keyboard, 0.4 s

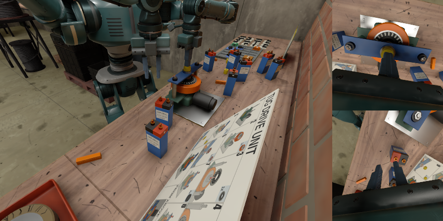R -43 233 473, 0 100 0, 100 0 7, 27. L 96 264 641, 0 100 0, 64 0 77, 0. Base. Camera 1315, 1 64 77, 100 -1 0

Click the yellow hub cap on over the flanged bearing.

L> r6 z44
